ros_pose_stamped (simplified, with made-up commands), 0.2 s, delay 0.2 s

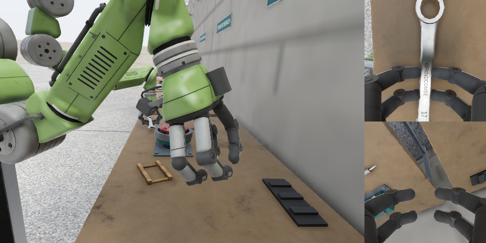R 547 -351 198, 40 -14 -91, 48 87 8, 25, tips 18 -21 131, 18 21 130, -18 20 131, -18 -20 131. L 388 484 22, 2 -1 -100, 99 14 2, 11, tips 19 14 129, 18 -12 129, -18 -14 129, -18 14 130. Base. Camera 470 -633 346, 7 96 -26, 100 -6 5
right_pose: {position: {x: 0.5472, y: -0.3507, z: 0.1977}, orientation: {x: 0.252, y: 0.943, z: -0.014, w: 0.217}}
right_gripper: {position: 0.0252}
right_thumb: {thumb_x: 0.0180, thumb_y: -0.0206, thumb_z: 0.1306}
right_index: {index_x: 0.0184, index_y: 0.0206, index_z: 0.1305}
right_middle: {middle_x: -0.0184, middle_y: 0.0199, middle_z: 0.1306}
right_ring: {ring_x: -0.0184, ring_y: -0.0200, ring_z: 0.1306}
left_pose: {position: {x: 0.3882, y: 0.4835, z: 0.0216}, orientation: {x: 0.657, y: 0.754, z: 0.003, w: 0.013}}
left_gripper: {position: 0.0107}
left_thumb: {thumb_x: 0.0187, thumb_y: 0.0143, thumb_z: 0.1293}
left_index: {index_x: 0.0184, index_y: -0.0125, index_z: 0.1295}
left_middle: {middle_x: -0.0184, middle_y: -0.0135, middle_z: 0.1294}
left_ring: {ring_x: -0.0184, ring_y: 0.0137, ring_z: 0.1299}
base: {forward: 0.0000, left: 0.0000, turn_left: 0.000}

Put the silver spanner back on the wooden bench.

right_pose: {position: {x: 0.5471, y: -0.3510, z: 0.1976}, orientation: {x: 0.252, y: 0.943, z: -0.013, w: 0.217}}
right_gripper: {position: 0.0253}
right_thumb: {thumb_x: 0.0180, thumb_y: -0.0205, thumb_z: 0.1306}
right_index: {index_x: 0.0184, index_y: 0.0212, index_z: 0.1304}
right_middle: {middle_x: -0.0184, middle_y: 0.0201, middle_z: 0.1307}
right_ring: {ring_x: -0.0184, ring_y: -0.0202, ring_z: 0.1304}
left_pose: {position: {x: 0.3881, y: 0.4830, z: -0.0010}, orientation: {x: 0.655, y: 0.755, z: 0.003, w: 0.013}}
left_gripper: {position: 0.0000}
left_thumb: {thumb_x: 0.0182, thumb_y: 0.0008, thumb_z: 0.1211}
left_index: {index_x: 0.0194, index_y: 0.0104, index_z: 0.1145}
left_middle: {middle_x: -0.0174, middle_y: 0.0105, middle_z: 0.1124}
left_ring: {ring_x: -0.0174, ring_y: -0.0102, ring_z: 0.1149}
base: {forward: 0.0000, left: 0.0000, turn_left: -0.001}
